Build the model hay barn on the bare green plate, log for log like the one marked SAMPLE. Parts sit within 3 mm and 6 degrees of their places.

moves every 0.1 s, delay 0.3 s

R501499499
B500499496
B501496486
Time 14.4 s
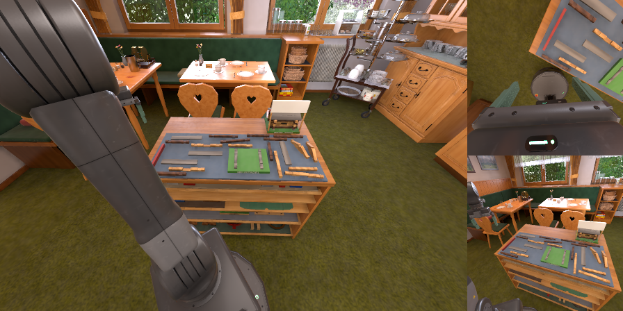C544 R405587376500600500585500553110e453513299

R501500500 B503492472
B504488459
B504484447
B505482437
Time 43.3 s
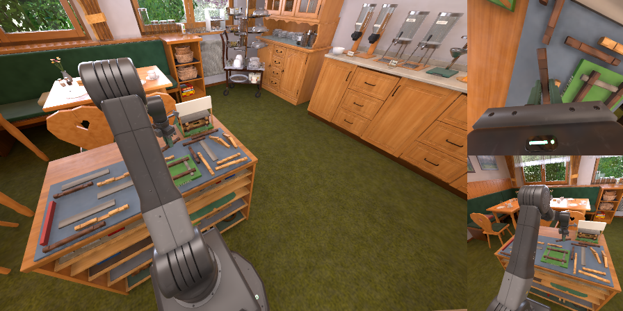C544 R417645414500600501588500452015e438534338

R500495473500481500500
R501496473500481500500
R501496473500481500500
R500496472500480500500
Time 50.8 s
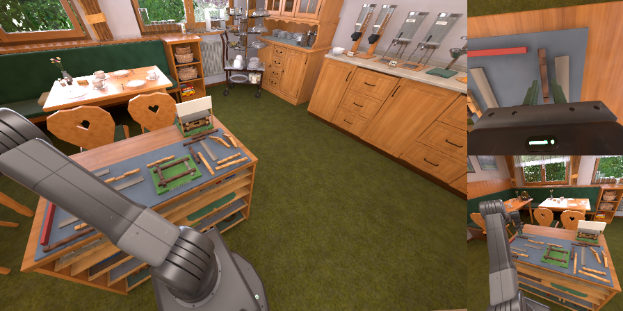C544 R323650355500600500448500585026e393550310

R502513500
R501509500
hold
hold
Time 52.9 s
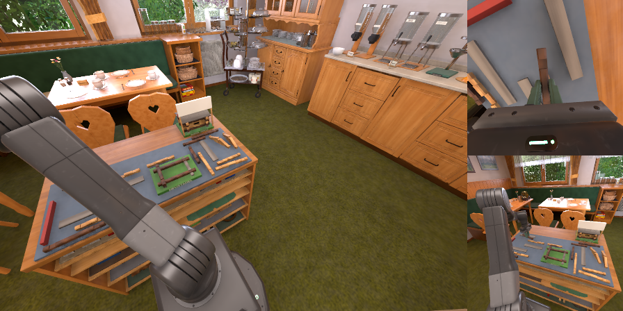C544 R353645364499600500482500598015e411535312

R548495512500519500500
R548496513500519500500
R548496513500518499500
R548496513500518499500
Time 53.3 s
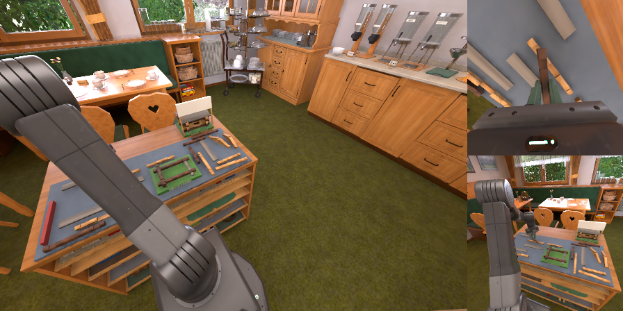C544 R373643369500600500510500599015e422528314

R548495513500519500500
R548495513500519500500
R548496512501519499500
R548496512501519499500
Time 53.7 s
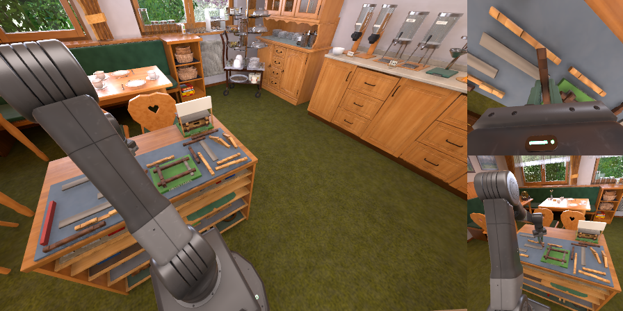C544 R393642375500600500538501593015e432524315

R548496512500519500500
R548496513500519500500
R548497512500519499500
R548498512500519499500
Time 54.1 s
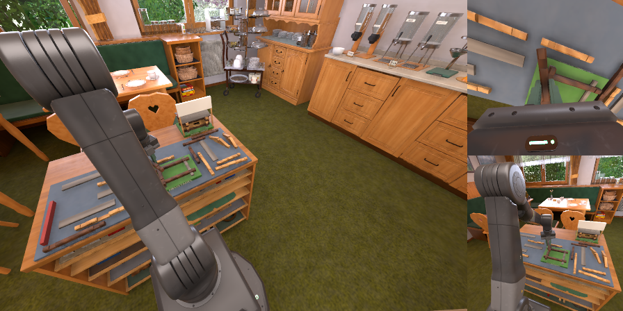C544 R414640380500600500562500578015e442520316

R548502512500518500500
R543511511500513500500
R535519509500508499500
R520521505501504499500
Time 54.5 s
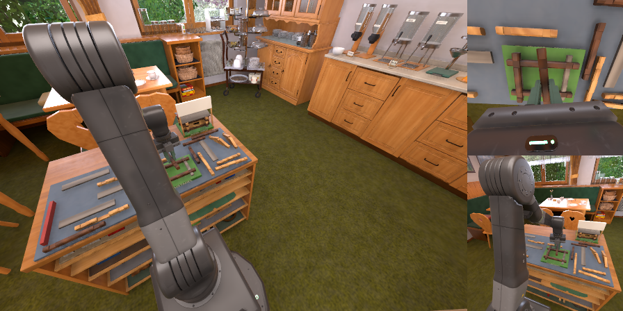C544 R434640386500600500581501558015e450519319

R507517501
R501509499
hold
hold
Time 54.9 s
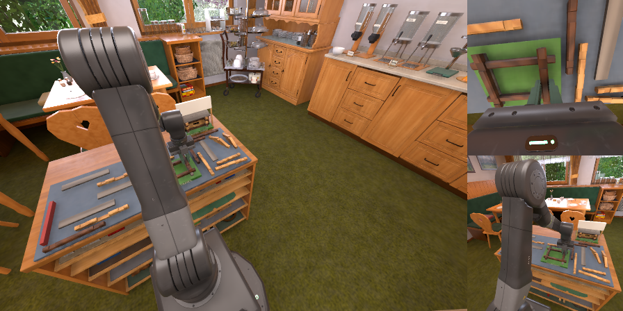C544 R444648388500600500586500551015e452522325

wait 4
R500501500
R500503500
R500505499
R500505499
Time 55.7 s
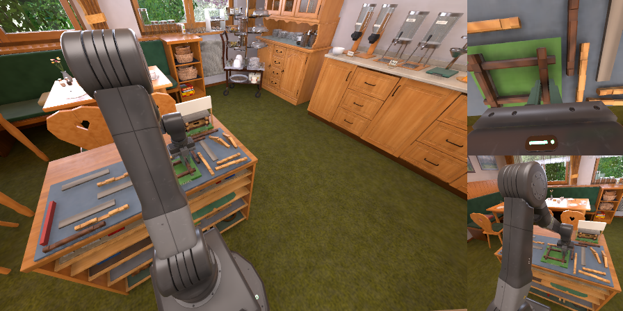C544 R444649388500600500586500552015e452522326

R500504499
R500503499
hold
hold
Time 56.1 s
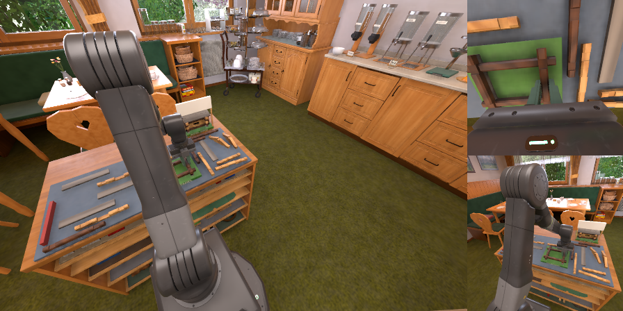C544 R444651388500600500586500552015e451523327

R500500499500500501511
hold
R500500499500500500500
hold
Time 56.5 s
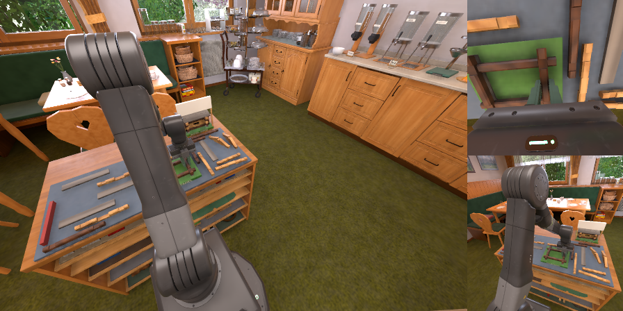C544 R444652388500600500586500552015e451523328

hold
hold
hold
hold
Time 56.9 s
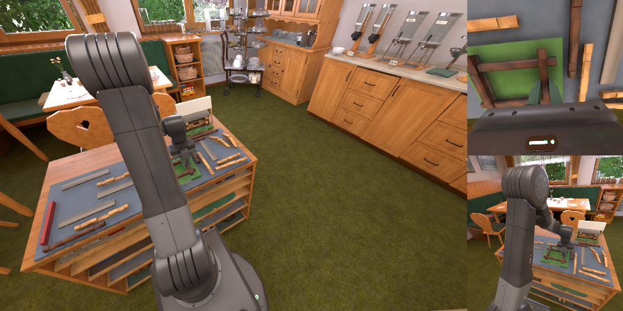C544 R444652388500600500586500552026e451523328

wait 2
R500488499
R498477499500499500500
R487470497500494500500
R475470494500489500500
R469478493500485500500
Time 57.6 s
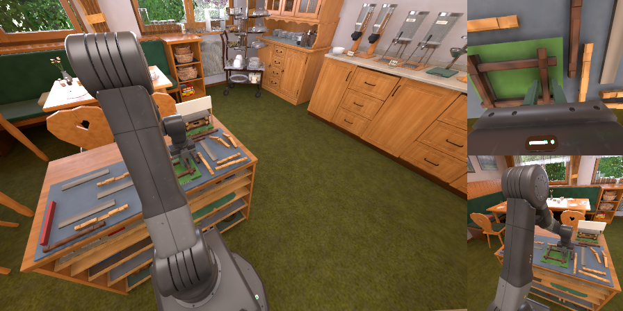C544 R444649388500600500586500552026e452522325

R469488493500483500500
R470496494500482500500
R470498494500482500500
R469499493500482500500
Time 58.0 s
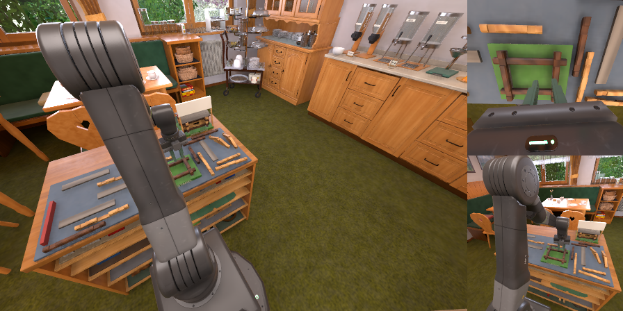C544 R433639386500600500575500566026e449519318

R469499493500481501500
R470500493500481501500
R470500493500482500500
R469500493500482500500
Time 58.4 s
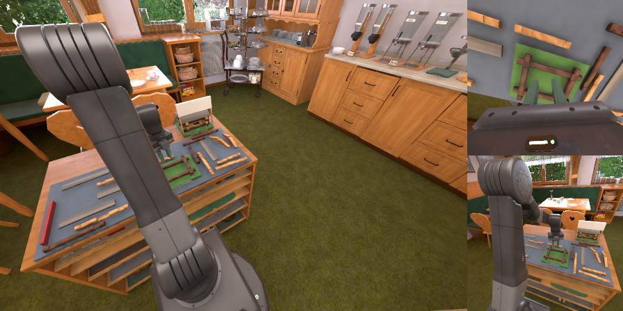C544 R420638384501600500555500584026e444520317

R470500494500482501500
R470499494500482501500
R470499493500482500500
R470500493500482500500
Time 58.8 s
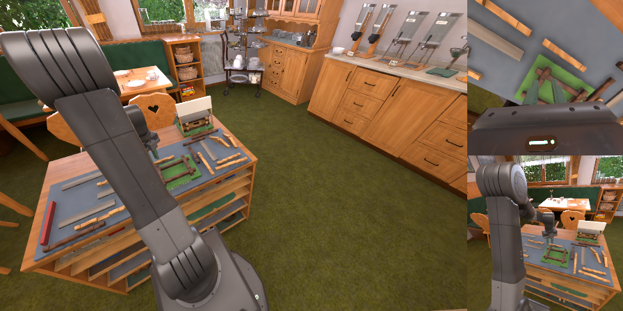C544 R407638381500600500530500596026e438522317

R470500493500482500500
R470499494500482501500
R470500493500481501500
R470501493500481500500
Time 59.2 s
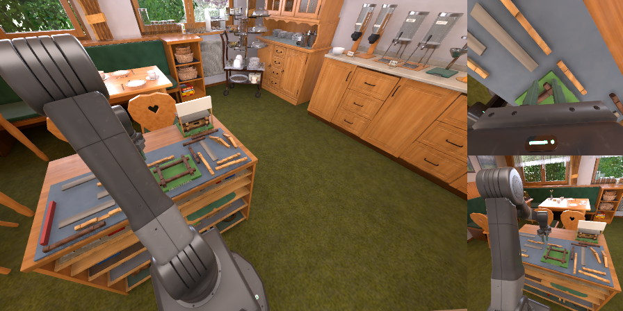C544 R394638379500600500503500600026e432524316

R470502494500482500500
R470503494500482501500
R471506493500482501500
R472513494500485500500
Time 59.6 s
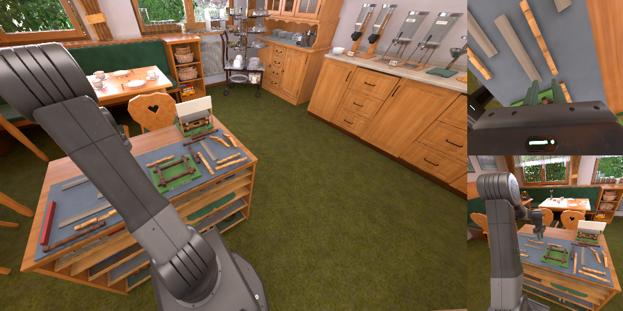C544 R380639376501600500475500597026e425527316

R475518495500488500500
R484519496500493501500
R494515498500497501500
R500508499
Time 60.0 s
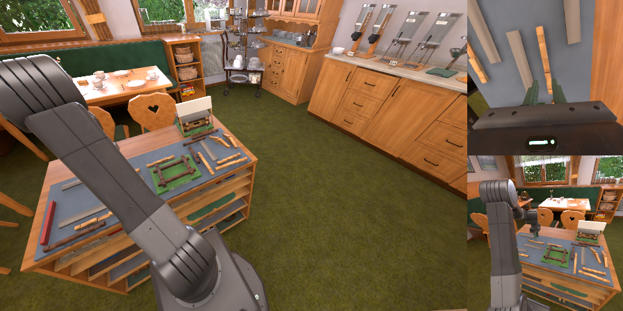C544 R368643374501600500453500588026e417532317

hold
R501499500
hold
hold
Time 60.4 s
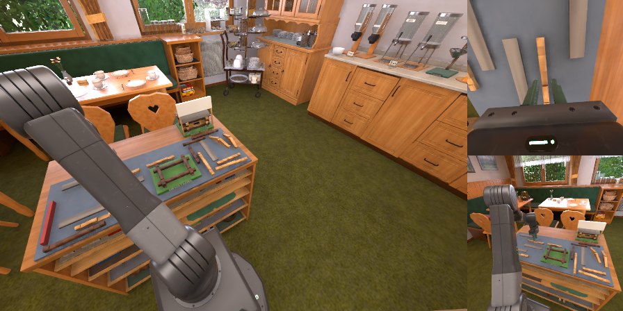C544 R365649373500600500448500586026e415534318

hold
R502506499
R503513499
R503518499
R502518500
R501514500
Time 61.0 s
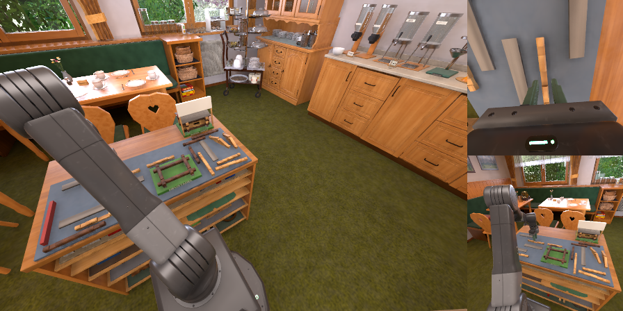C544 R365651373500600500448500586026e414535319

R501509499
R501504499
hold
hold
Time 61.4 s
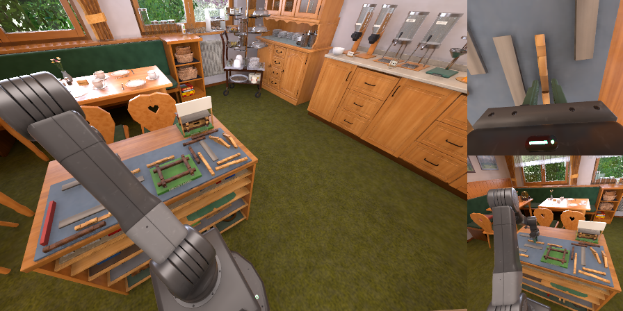C544 R365658373500600500448500586026e412538321

R501499500501500500483
hold
R501499499500500500500
hold
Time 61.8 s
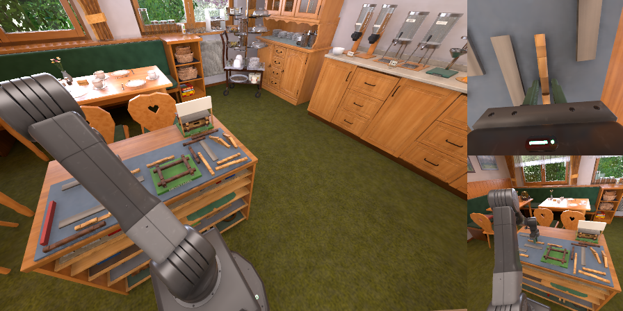C544 R365658373500600500448500586026e411538321

hold
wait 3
R502489500
R507478502
R521471506
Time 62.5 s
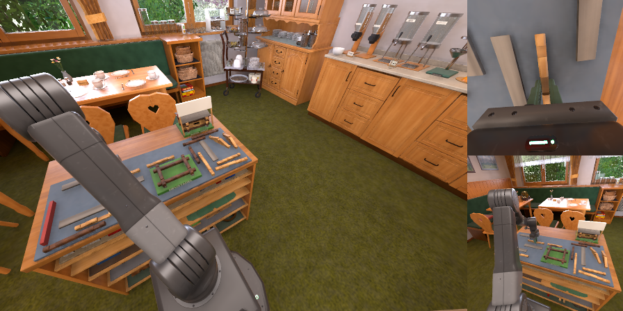C544 R365658373500600500448500586015e411538321

R535472509
R544477512
R548484513
R550488513
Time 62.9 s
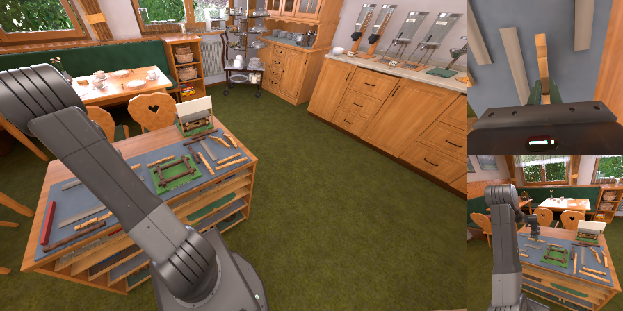C544 R373648375500600500448500586015e419532319

R551489513
R551490514
R550490514
R550492513
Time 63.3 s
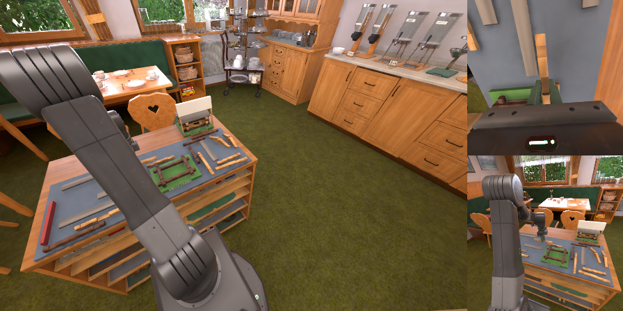C544 R394642381499600500448500586015e432525319

R549497513
R542506512
R533515508
R519518504
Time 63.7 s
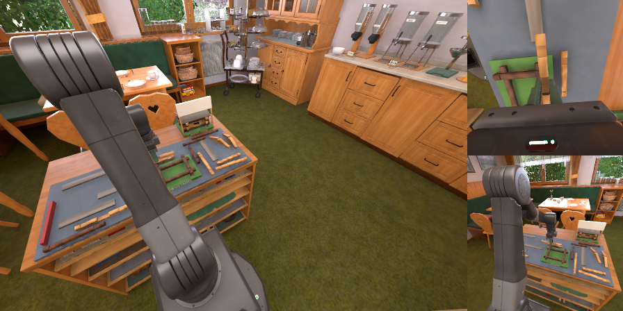C544 R415639387499600500448500586015e442522320

R507515501
R501508500
R500502499
hold
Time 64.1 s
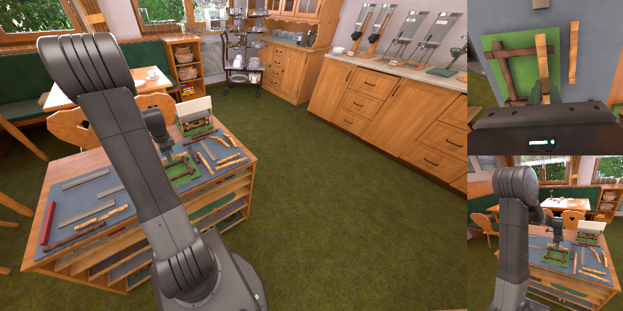C544 R424646390500600500448500586015e444524325

hold
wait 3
R500501499
R500502498500499500500
R500504498
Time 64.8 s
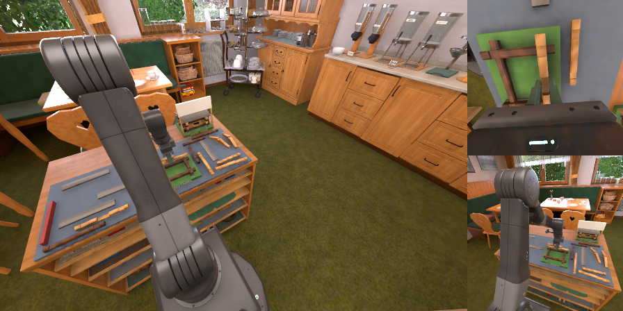C544 R424647390500600500448500586015e443524325

R500505499
R500505499
R500503499
R501501499
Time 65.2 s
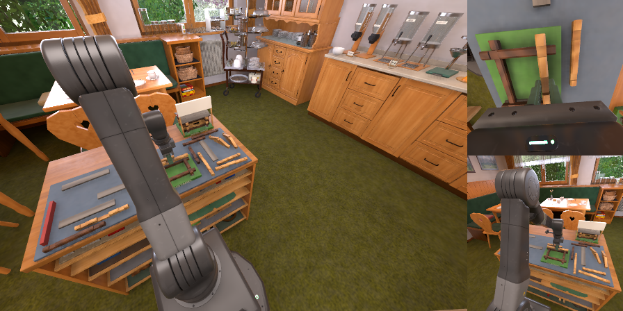C544 R424648389500600500448500585015e443525326

hold
hold
R500500499500500500511
hold
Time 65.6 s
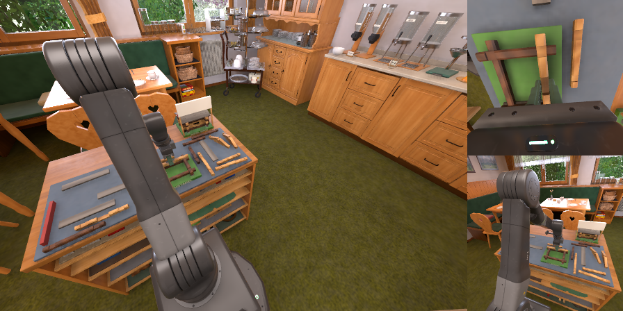C544 R424650389500600500448500585015e442525327

hold
hold
hold
hold
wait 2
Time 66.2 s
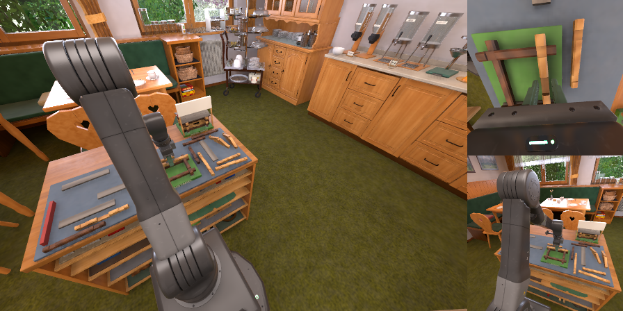C544 R424650389500600500448500585026e442525327

R500489499
R497478495500500500497
R489473484
R479476472
R472483464
R470491460
R469497459
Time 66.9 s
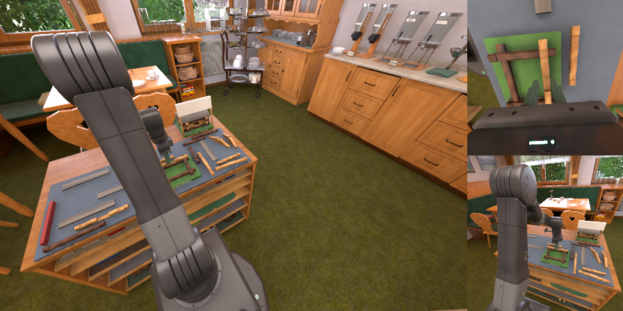C544 R421641385500600500448500585023e444520318

R469499458
R469500458
R469500458
R468500459
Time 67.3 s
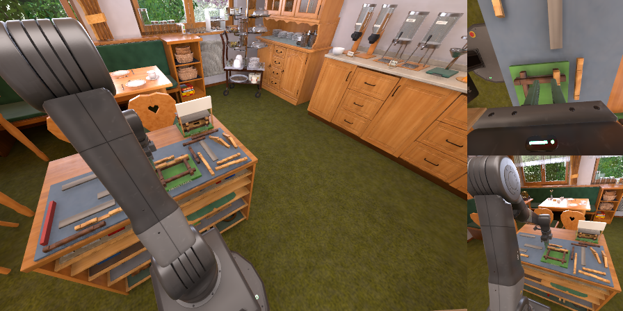C544 R408638368500600500448500585023e442517307

R469500459
R469500459
R469501459
R469504459
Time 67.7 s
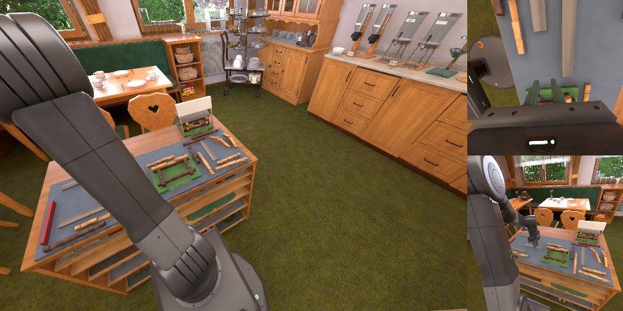C544 R394638351501600501448500585023e438516299

R470507461
R475514467
R481519475
R490520486
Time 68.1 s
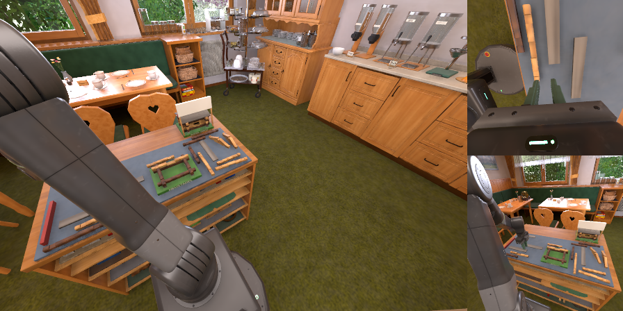C544 R380640333501600501448500585023e433517293

R496515495
R500508499
hold
hold
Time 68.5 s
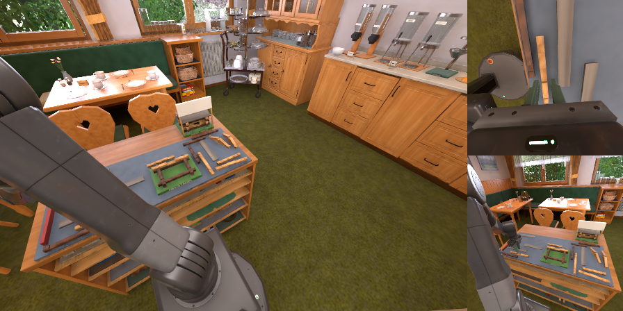C544 R373647324501600500448500585023e426520292

hold
hold
hold
R501500501
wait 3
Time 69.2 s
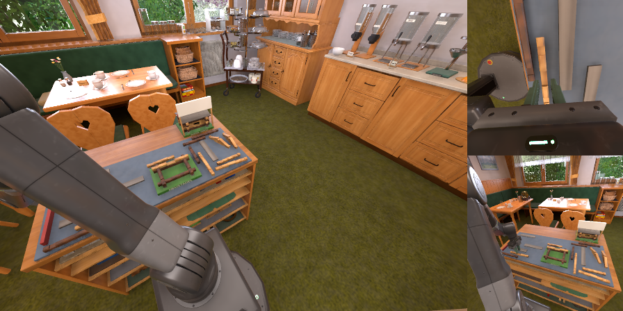C544 R373649324500600500448500585023e425520292

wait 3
R502506499
R503513499500501501500
R502518499
R502518500
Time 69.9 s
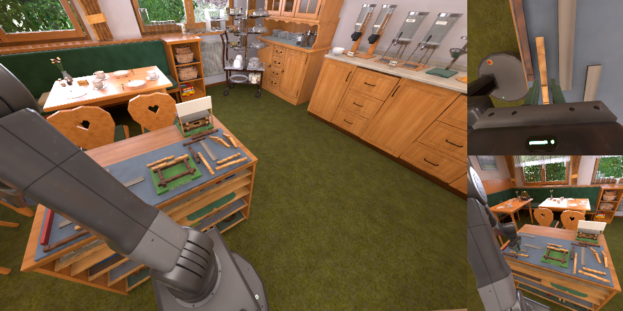C544 R373650324500600500448500585023e424521292

R501514500
R501509500
hold
hold
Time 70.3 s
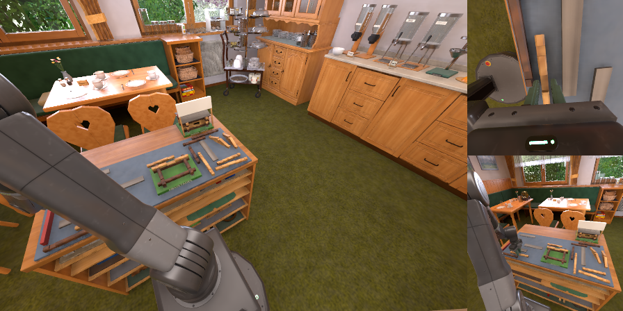C544 R374657324500600500448500586023e420524294

hold
R500500500500500500486
hold
R501499500
hold
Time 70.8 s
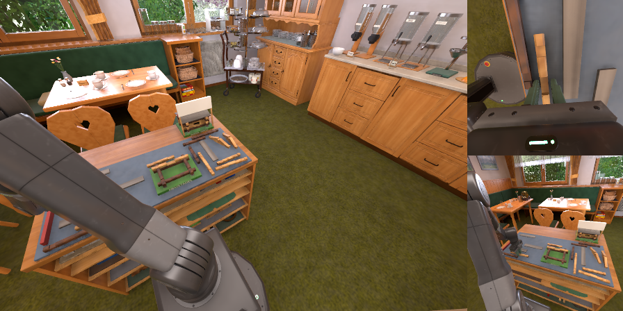C544 R374658324499600500448500586023e419524294

hold
hold
hold
hold
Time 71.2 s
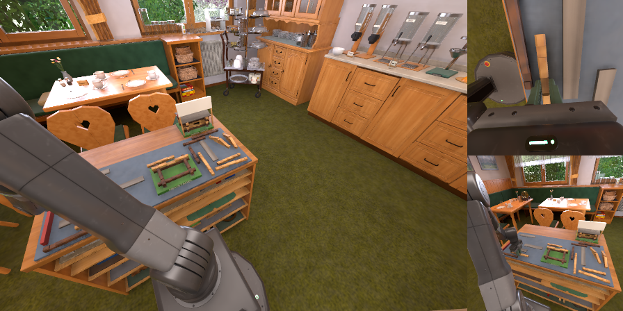C544 R374658324500600500448500586015e419524294

R501487500
R504475502
R517468511
R529468521
R539475529
R543484532
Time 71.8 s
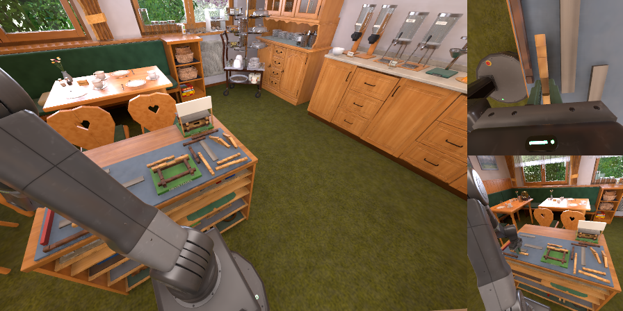C544 R376650326499600500448500586015e426520293

R545490533
R546493533
R546494533
R546494534
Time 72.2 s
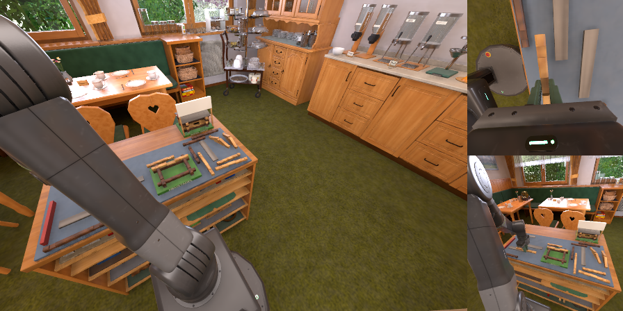C544 R394642339499600500448500586015e440515296

R545493534
R545494534
R545496534
R545500533
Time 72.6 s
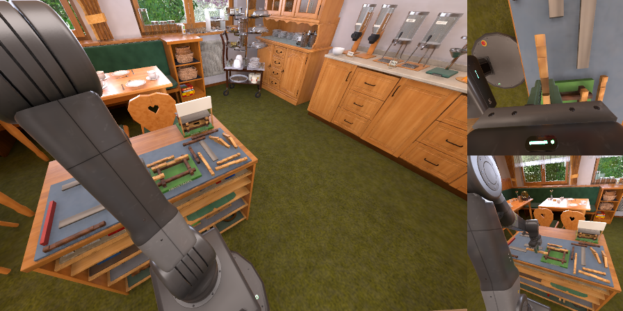C544 R413639353499600499448500586015e448514299

R539509529
R531518523
R518521514
R507518505
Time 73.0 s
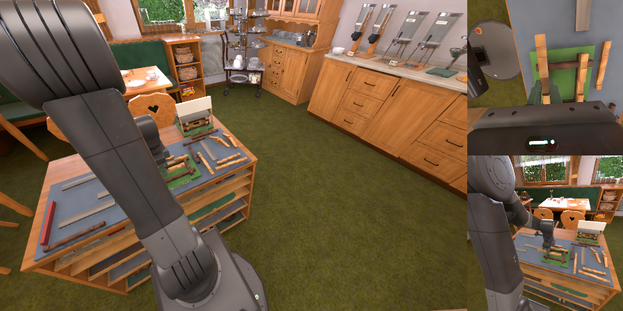C544 R431639367499600500448500586015e453514306

R501510501
hold
hold
hold
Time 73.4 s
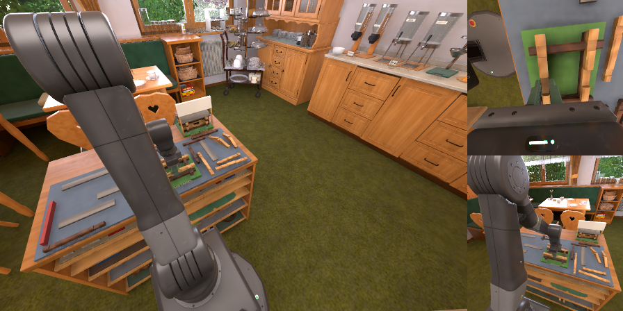C544 R436647370500600500448500586015e451517313

hold
hold
R500500498
hold
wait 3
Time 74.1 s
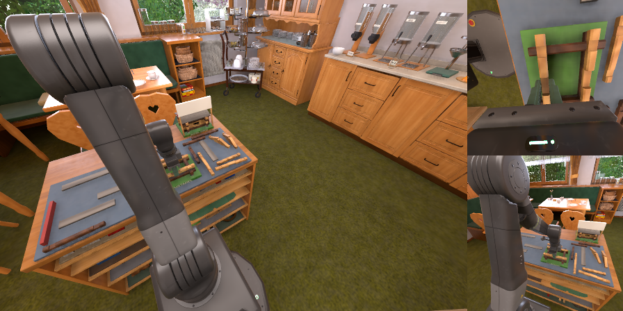C544 R436647370500600500448500586015e451517313

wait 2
R500501499500499500500
R500502499
R500504499
R500505500
R500505500
R500504499
